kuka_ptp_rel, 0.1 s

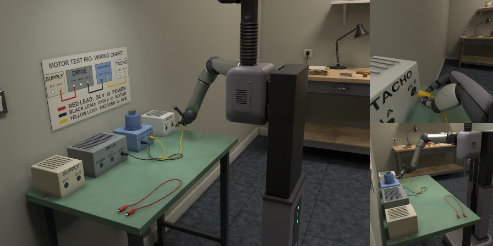R joints 100 30 11 80 32 49 35, 594 -393 49, 76 -3 -65, -4 -100 1, 4, tips 14 27 104, 14 48 105, 5 38 53, -9 36 47. Torso joints 845. Base. Camera -369 1255 660, 46 -83 -30, -88 -48 -3

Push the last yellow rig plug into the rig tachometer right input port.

PTP_REL {A1 -0.13, A2 -0.14, A3 0.06, A4 -0.45, A5 0.30, A6 -0.25, A7 -0.27}
GRIP(0.0)
